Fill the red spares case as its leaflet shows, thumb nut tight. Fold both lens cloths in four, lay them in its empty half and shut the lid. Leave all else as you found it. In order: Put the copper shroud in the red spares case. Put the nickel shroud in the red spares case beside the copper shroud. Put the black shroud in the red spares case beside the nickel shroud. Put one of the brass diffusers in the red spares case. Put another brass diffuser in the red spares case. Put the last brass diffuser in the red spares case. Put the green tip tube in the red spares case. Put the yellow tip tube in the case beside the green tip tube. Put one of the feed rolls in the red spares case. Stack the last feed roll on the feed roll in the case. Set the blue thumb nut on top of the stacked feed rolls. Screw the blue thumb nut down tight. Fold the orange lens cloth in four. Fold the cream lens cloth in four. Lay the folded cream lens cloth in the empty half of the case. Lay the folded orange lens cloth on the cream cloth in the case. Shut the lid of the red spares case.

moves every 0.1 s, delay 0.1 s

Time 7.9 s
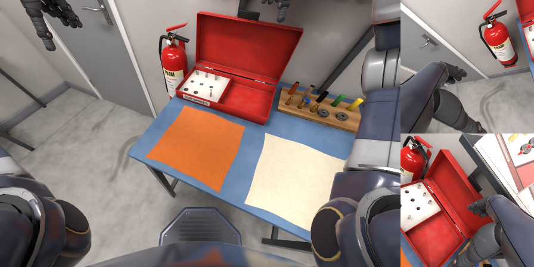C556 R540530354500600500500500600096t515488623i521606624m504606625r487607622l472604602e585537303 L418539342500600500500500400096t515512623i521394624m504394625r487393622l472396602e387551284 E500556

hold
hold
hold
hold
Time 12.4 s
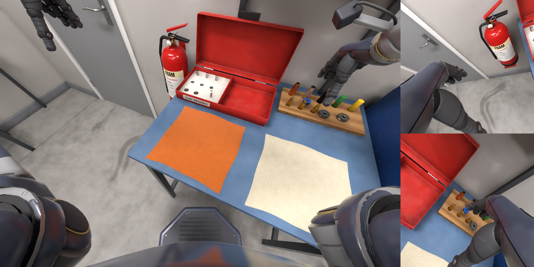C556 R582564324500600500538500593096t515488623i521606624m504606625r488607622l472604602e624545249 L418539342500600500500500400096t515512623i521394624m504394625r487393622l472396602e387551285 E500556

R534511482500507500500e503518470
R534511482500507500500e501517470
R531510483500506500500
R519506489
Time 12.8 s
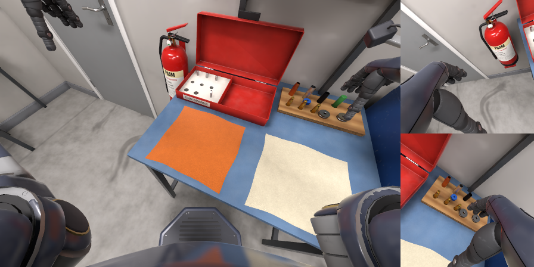C556 R597569316500600500547500588096t515488623i521606624m504606625r488607622l472604602e626551234 L418539343500600500500500400096t515512623i521394624m504394625r487393622l472396602e387551285 E500556

hold
R500499499500501499500
hold
hold
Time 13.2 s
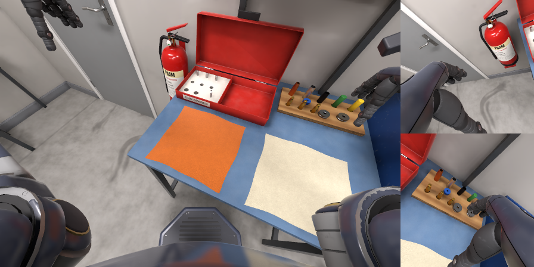C556 R602571314500600500550500587096t515488623i521606624m504606625r488607622l472604602e625554230 L418539343500600500500500400096t515512623i521394624m504394625r487393622l472396602e387551285 E500556

hold
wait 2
R499499498
hold
hold
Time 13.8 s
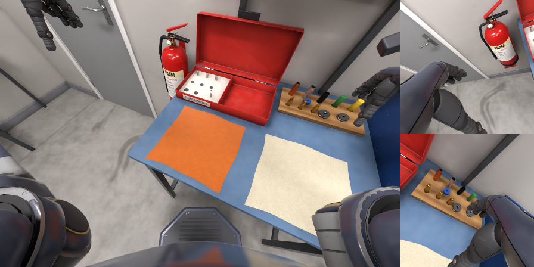C556 R602570314500600500550500586096t515488623i521606624m504606625r488607622l472604602e625554230 L418539343500600500500500400096t515512623i521394624m504394625r487393622l472396602e387551285 E500556

hold
B504501503
B515505513
B528510524
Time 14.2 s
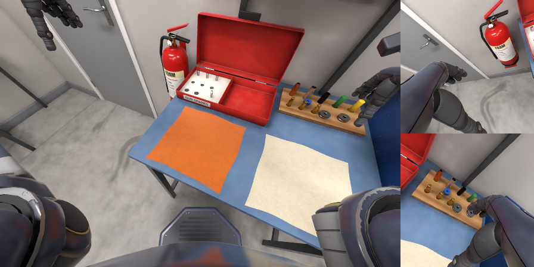C556 R602570314500600500550499586096t515488623i521606624m504606625r487607622l472604602e625554230 L418539343500600500500500400096t515512623i521394624m504394625r487393622l472396602e387551286 E500556

B535513530
B533512528
B524509520
hold
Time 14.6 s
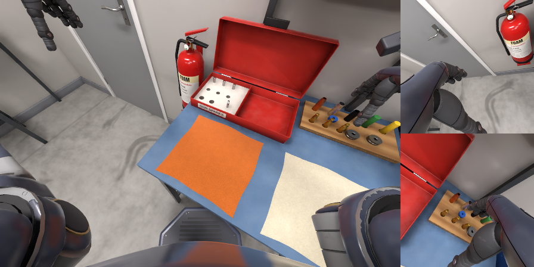C556 R602571313501600499550500586096t515488623i521606624m504606625r488607622l472604602e627554226 L418540343500600499500499400096t515512623i521394624m504394625r487393622l472396602e388551282 E500556

hold
hold
hold
hold
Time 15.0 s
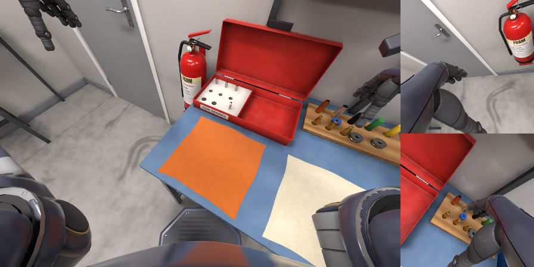C556 R602570313500600501550499586096t515488623i521606624m504606625r488607622l472604602e625554231 L418538342500600500500500400096t515512623i521394624m504394625r487393622l472396602e386551286 E500556

hold
hold
hold
hold
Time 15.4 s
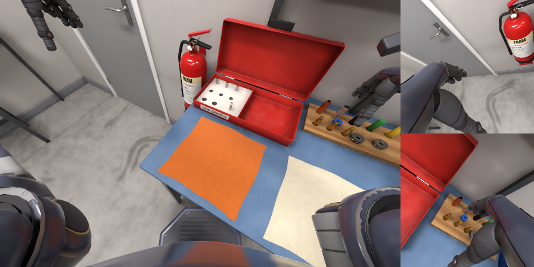C556 R602570313500600500550500586096t515488623i521606624m504606625r488607622l472604602e625554230 L418539343500600500500500400096t515512623i521394624m504394625r487393622l472396602e387551285 E500556

hold
hold
Rr500497501
Ri501500500m501500500r500476499l501488505
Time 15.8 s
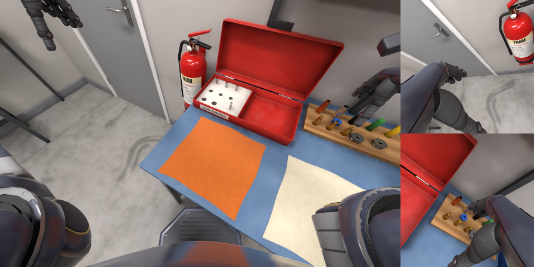C556 R602570314500600500550500586096t515488623i521606624m504606625r488607622l472604602e625554230 L418539343500600500500500400096t515512623i521394624m504394625r487393622l472396602e387551285 E500556

Ri502500500m502500500r501442481l504457504
Ri502500500r502441455l507437480
Rr503463450l506451456
Rr501489468l502479458
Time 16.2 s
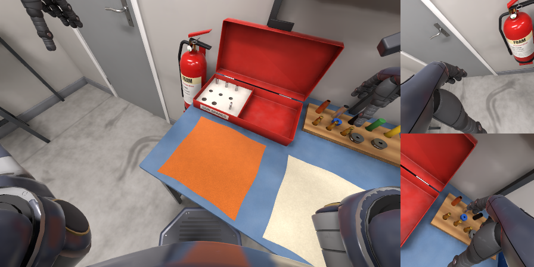C556 R602570314500600500550500586096t515488623i523606624m506606625r490541581l478540585e625554230 L418539343500600500500500400096t515512623i521394624m504394625r487393622l472396602e387551285 E500556

Rr501499489l500498477
Rl500500494
Rr500501496l501501496 E496498
E476486
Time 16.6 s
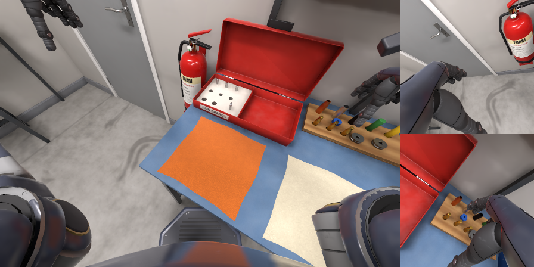C556 R602570314500600500550500586096t515488623i523606624m506606625r490540570l478538562e625554230 L418539343500600500500500400096t515512623i521394624m504394625r487393622l472396602e387551285 E500556

Rr500500498l501500498 E447469
Rr500500499l500500499 E422455
Rr500500499 E415451
E431460
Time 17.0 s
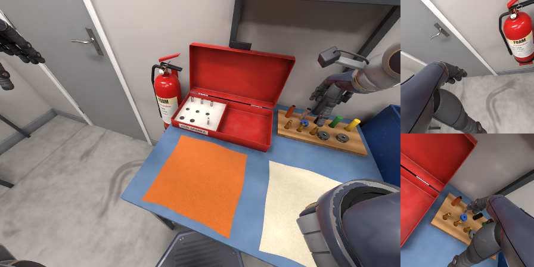C547 R574574336500600500525500597096t515488623i523606624m506606625r490540567l479539559e620558262 L390543315500600500527500404096t515512623i521394624m504394625r487393622l472396602e375555250 E484547

hold
Rl500500501
hold
hold
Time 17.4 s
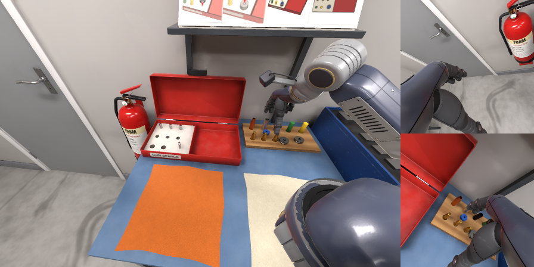C542 R558576345500600500511500599096t515488623i523606624m506606625r490540566l478539560e613560278 L378545298500600500540500409096t515512623i521394624m504394625r487393622l472396602e373557232 E476542

hold
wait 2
R502510509t500507501i501489501m500492500
R503520519t500512501i501485501m500488500
R503525523t500512501i500487500m500488500
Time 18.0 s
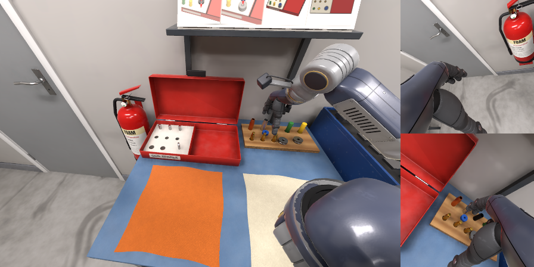C542 R559579348500600500511500599093t515492624i524598626m506602625r490540566l478539560e613561279 L378545297500600500541500409096t515512623i521394624m504394625r487393622l472396602e373557232 E476542

R503525522t500513500i500489500m500488500
R503524521t500512500i500488500m500488500e497511507
R504522522500500500500t500513500i500488500m500488500
R504516523t500512500i500495500m500488500
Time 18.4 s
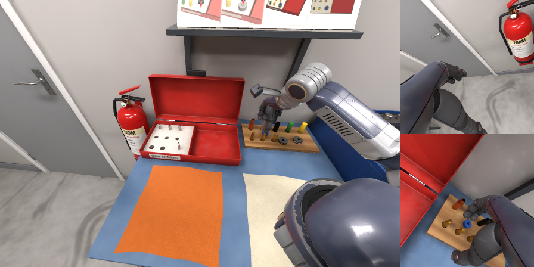C542 R560592359500600499511501599057t515510624i524580625m506584625r490540566l478539560e612568283 L378545297500600500541500409096t515512623i521394624m504394625r487393622l472396602e373557232 E476542

R503510524t500504500i500495500m500495500
R502507524t500503500m501495500
R502507524t500498500i500499500m501500500
R503507524t500506499i500497499m500496499r500500499l500500499e493501514
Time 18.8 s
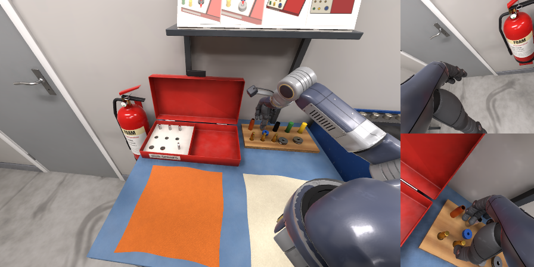C542 R561596370500600499511501599046t515515624i524576625m507577625r490540566l478539560e609570289 L378545297500600500541500409096t515512623i521394624m504394625r487393622l472396602e373557232 E476542

R503507524t500503500i500499500m500499500r500500499e492499515
R503507524t500506500i500497500m500497500e493500513
R502506523t501511499i499494500m500494499r500500497l501500498
R501505517t500499500i500501500m500501500r500500501l501500501
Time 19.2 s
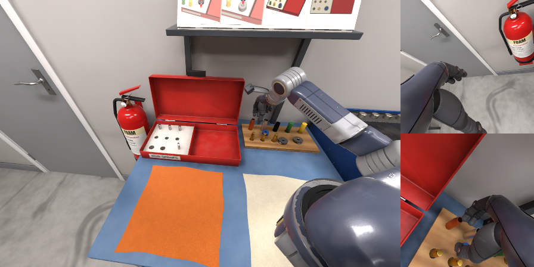C542 R562599380500600499511501599039t515520624i524574625m506574625r490540565l478539559e606570294 L378545297500600500541500409096t515512623i521394624m504394625r487393622l472396602e373557232 E476542

R501504511m500502500
R502503507
R501503506
R501503507
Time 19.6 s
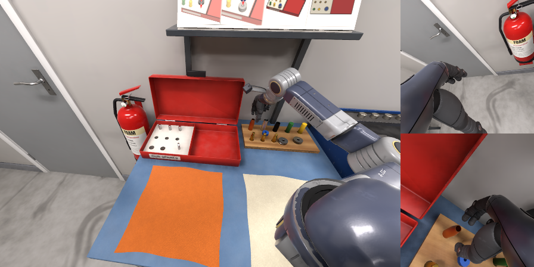C542 R563601385500600499511501599041t515519624i524575625m506575625r490540566l479539560e604571297 L378545297500600500541500409096t515512623i521394624m504394625r487393622l472396602e373557232 E476542

R501503507
R501502504
hold
hold
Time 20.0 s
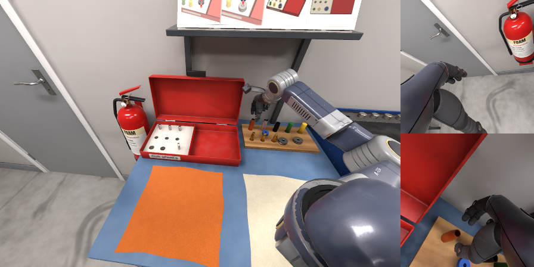C542 R563603388500600500511500599041t515519624i524575625m506575625r490540566l479539560e603572299 L378545297500600500541500409096t515512623i521394624m504394625r487393622l472396602e373557232 E476542

hold
hold
hold
R499499499
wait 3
R499502499
R498505498
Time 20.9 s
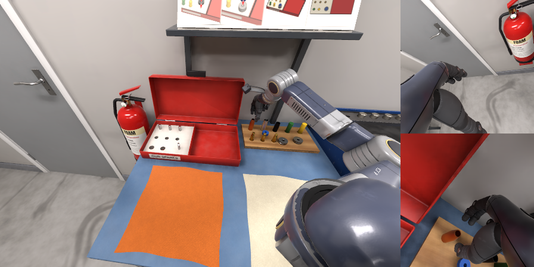C542 R563603388500600500511500599041t515519624i524575625m506575625r490540566l479539560e603572299 L378545297500600500541500409096t515512623i521394624m504394625r487393622l472396602e373557232 E476542

R497506498
R497506498501500500500
R498510498
R500515498
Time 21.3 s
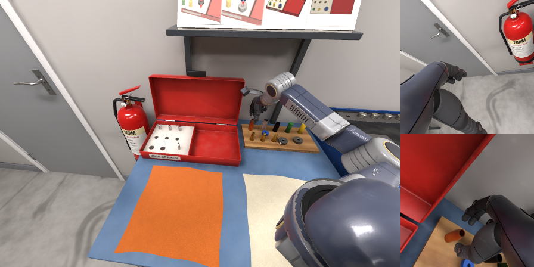C542 R561606388500600500511500599041t515519624i524575625m506575625r490540566l479539560e603574298 L378545297500600500541500409096t515512623i521394624m504394625r487393622l472396602e373557232 E476542

R500517499e500505499
R500515500e500505499
R501508499
hold
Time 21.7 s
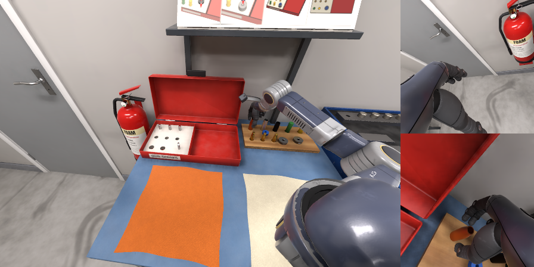C542 R561612388500600500511500599041t515519624i524575625m506575625r490540566l479539560e603577297 L378545297500600500541500409096t515512623i521394624m504394625r487393622l472396602e373557232 E476542

hold
hold
R500500499t500505500i500495500m500496500
hold
Rt500505500i500495500m500496500
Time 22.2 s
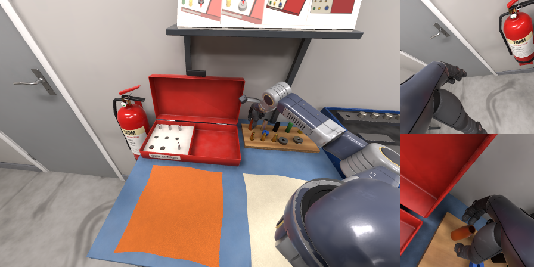C542 R562612388500600500511500599040t515519624i524574625m506574625r490540566l479539560e603577297 L378545297500600500541500409096t515512623i521394624m504394625r487393622l472396602e373557232 E476542

Rt500504500i500495500m500496500
Rt500503500i500495500m500496500
Rt500503500i500495500m500496500
Rt500504500i500495500m500496500
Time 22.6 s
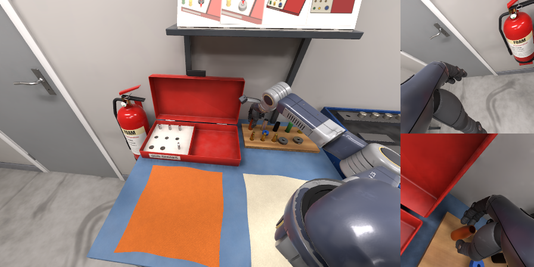C542 R562613388500600500511500599027t515525624i524566625m506568625r490540566l479539560e603577297 L378545297500600500541500409096t515512623i521394624m504394625r487393622l472396602e373557232 E476542

Ri500495500m500496500
Rt500504500i500495500m500496500
Rt500504500i500495500m500496500
Rt500504500i500499500m500496500
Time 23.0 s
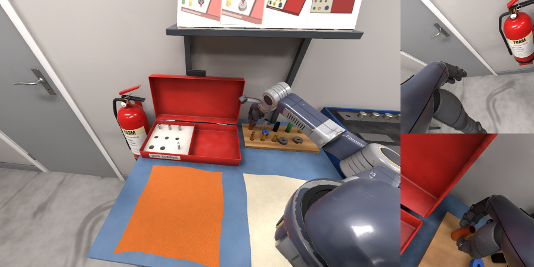C542 R562612388500600500511500599019t515529624i524562625m506564625r490540566l479539560e603577297 L378545297500600500541500409096t515512623i521394624m504394625r487393622l472396602e373557232 E476542

Rt500499500m500495500
Rt500501499i499498499m499500500
Rt500507498i499495499m500498499r500500499l500500499
Rt501513497i499493498m500497498r500500497l500500497
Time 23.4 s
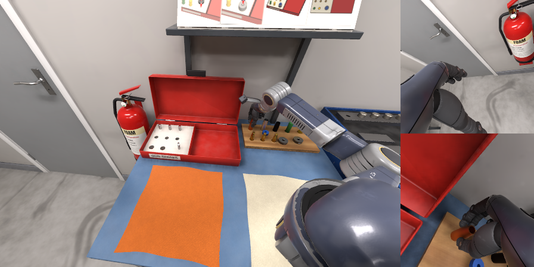C542 R562612388500600500511500599017t515528625i524561626m506560626r490540566l479539560e603577297 L378545297500600500541500409096t515512623i521394624m504394625r487393622l472396602e373557232 E476542

hold
Rm500496498r500500497l501500497
Rr500500497l501501497
Rr500500497
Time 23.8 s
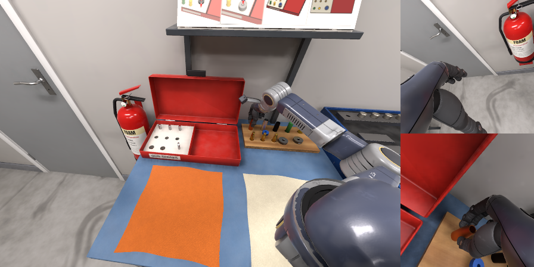C542 R562612388500600500511500599014t515531624i524560625m506561625r490540563l479539557e603577297 L378545297500600500541500409096t515512623i521394624m504394625r487393622l472396602e373557232 E476542

Rr500500497l500500498
Rr500500497l500500498
hold
Rr500501498l500501498
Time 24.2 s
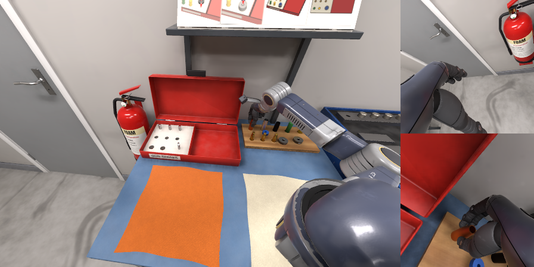C542 R562612388500600500511500599014t515531624i524559625m507561625r490540560l479540554e603577297 L378545297500600500541500409096t515512623i521394624m504394625r487393622l472396602e373557232 E476542

R500496499
R500491499
R499486499r499501499l500501499
R499485499
